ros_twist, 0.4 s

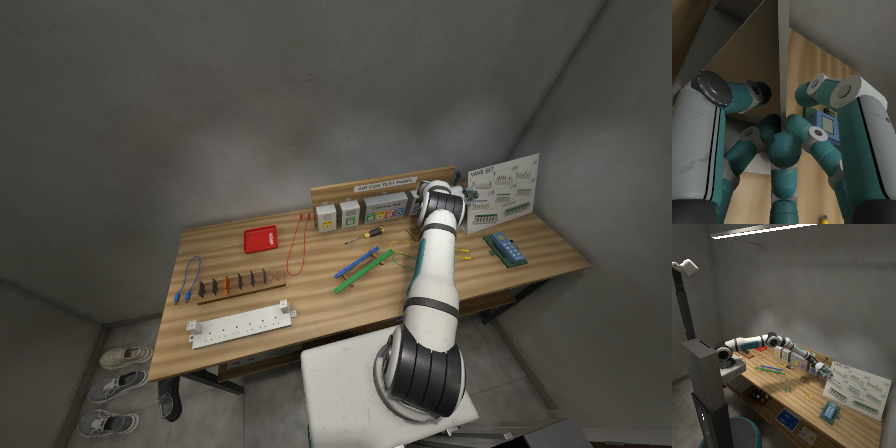R 627 -615 148, -10 -93 -37, -91 23 -34, 23, tips 0 -31 147, 27 -9 147, 5 6 144, 12 -17 94, -8 -3 144. Base. Head -14 49. Camera 20 165 878, 64 -16 -75, -24 -97 0

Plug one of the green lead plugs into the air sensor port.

twist: {linear: {x: 0.009, y: -0.070, z: 0.000}, angular: {x: 0.00, y: 0.00, z: 0.00}}
gripper: {position: 0.020}
thumb: {thumb_x: 0.000, thumb_y: 0.000, thumb_z: 0.000}
index: {index_x: 0.000, index_y: 0.000, index_z: 0.000}
middle: {middle_x: 0.000, middle_y: 0.000, middle_z: 0.000}
ring: {ring_x: 0.000, ring_y: 0.000, ring_z: 0.000}
little: {little_x: 0.000, little_y: 0.000, little_z: 0.000}
cmd_vel: {linear: {x: 0.000, y: 0.000}, angular: {z: 0.000}}
head: {pan: 0.00, tilt: 0.00}
